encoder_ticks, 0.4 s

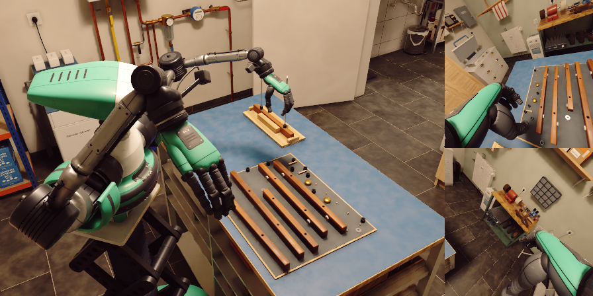R joints 151 50 -96 80 -92 113 -130, 430 -321 594, 0 0 -100, 88 -48 0, 96, tips 15 -12 123, 21 106 124, 4 106 125, -13 107 122, -28 104 102. L joints 62 104 -47 99 115 -65 -7, 414 480 297, -3 -19 -98, -99 14 0, 36, tips 15 -21 124, 21 -73 125, 4 -72 125, -13 -73 122, -28 -75 109. Torso joints 309. Base. Camera 646 -847 1096, -26 77 -58, 95 29 -5
3766,2612,958,2958,1001,3335,569,96,15,-12,123,21,106,124,4,106,125,-13,107,122,-28,104,102,2749,3233,1509,3178,3356,1311,1963,36,15,-21,124,21,-73,125,4,-72,125,-13,-73,122,-28,-75,109,309,0,0,2048

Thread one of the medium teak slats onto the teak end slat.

3767,2613,958,2959,1002,3336,570,96,15,-12,123,21,106,124,4,106,125,-13,107,122,-28,104,102,2753,3171,1551,3156,3344,1254,1929,36,15,-21,124,21,-73,125,4,-73,125,-13,-73,122,-27,-75,109,309,0,0,2048
